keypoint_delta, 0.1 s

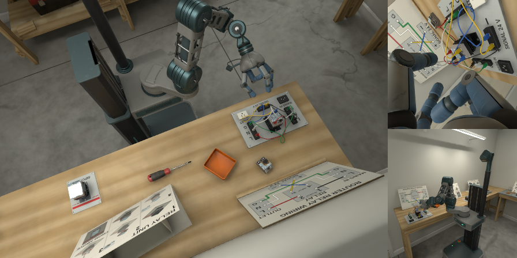R 217 970 573, 39 53 -75, 84 12 52, 69, tips 0 -47 158, -24 0 99, 0 41 158, -39 0 162. Base. Camera 1996, -7 92 38, 100 7 0

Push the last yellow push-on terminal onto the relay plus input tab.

R499495500474501487524508518t500487500i622500557m500519500r416500477 B500500500
